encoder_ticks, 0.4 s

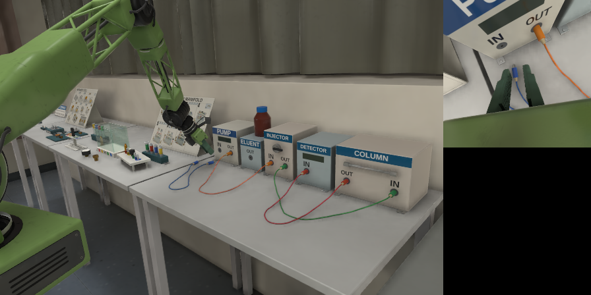R joints -14 62 88 99 -24 -61, 1054 143 57, 49 -30 -82, -52 -85 0, 23. Torso joints 816. Base. Camera -136 -573 489, 84 47 -28, 46 -88 -8
1892,2752,3048,3179,1774,1357,23,816,0,0,2048

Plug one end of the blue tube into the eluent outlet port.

1877,2761,3032,3224,1750,1351,23,816,0,0,2048
